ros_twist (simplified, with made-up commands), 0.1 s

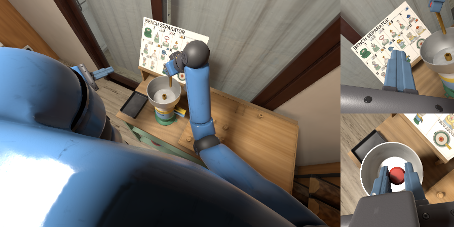R 472 220 454, 32 51 -80, 85 -53 0, 25. L 323 411 503, 92 -33 -21, -38 -63 -67, 0. Base. Camera 86 28 902, 40 20 -90, 45 -89 0

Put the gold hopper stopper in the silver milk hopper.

right_twist: {linear: {x: -0.041, y: 0.079, z: -0.083}, angular: {x: -0.01, y: -0.02, z: 0.08}}
right_gripper: {position: 0.000}
left_twist: {linear: {x: 0.000, y: 0.000, z: 0.000}, angular: {x: 0.00, y: 0.00, z: 0.00}}
left_gripper: {position: 0.000}
cmd_vel: {linear: {x: 0.000, y: 0.000}, angular: {z: 0.00}}
